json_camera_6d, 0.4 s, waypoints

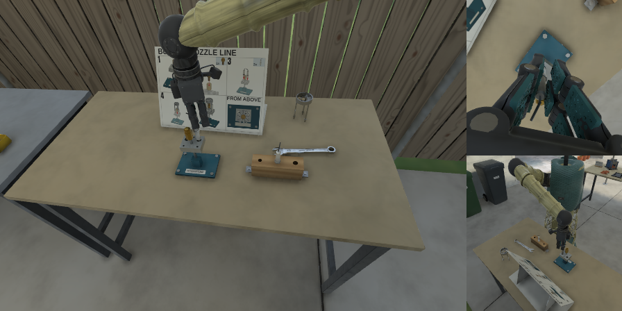R -98 -104 664, 8 64 76, 21 74 -64, 12. Base. Camera 626, -8 -64 -76
{"arm": {"position": [-0.098, -0.104, 0.664], "rotation": [0.975, -0.209, 0.078, 0.209, 0.738, -0.641], "gripper": 0.012}, "base": [0.000, 0.000, 0.000]}

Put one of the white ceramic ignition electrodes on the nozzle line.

{"arm": {"position": [-0.096, -0.085, 0.687], "rotation": [0.975, -0.208, 0.078, 0.209, 0.739, -0.641], "gripper": 0.000}, "base": [0.000, 0.000, 0.000]}
